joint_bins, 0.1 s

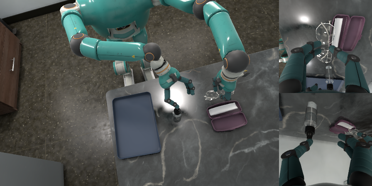R joints 144 24 -85 60 81 -58 -48, 693 185 147, 58 37 -72, -54 84 -1, 67, tips 0 -43 145, 12 41 146, -12 41 146. L joints 141 59 -104 38 -67 96 9, 691 348 106, 0 1 -100, 100 2 0, 20, tips 0 18 145, 12 -19 146, -12 -18 146. Torso joints 238. Camera 980 51 893, -43 -4 -90, 21 97 -15

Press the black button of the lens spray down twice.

128 128 128 128 128 128 128 134 128 128 128 128 128 128 128 128 128 128 128 128 129 128 128 128 10 128 128 128 128 128 128 128 128 128 128
